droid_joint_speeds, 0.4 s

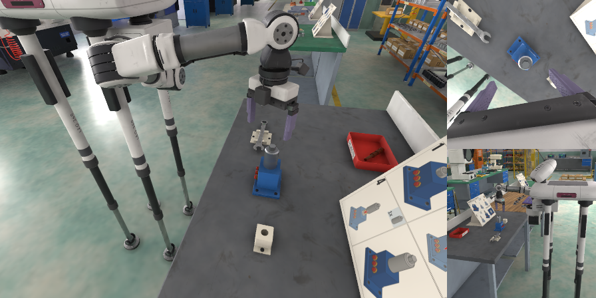R joints 89 112 -77 101 -66 97 142, 632 -261 210, 0 0 -100, 81 -59 0, 110. Torso joints 600. Base. Camera 636 -769 520, -19 77 -61, 97 22 -3

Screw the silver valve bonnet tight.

[0.31, 0.02, 0.20, 0.25, 0.12, 0.06, 0.01, 0.00, -0.001, 0.000, 0.000, 0.000]
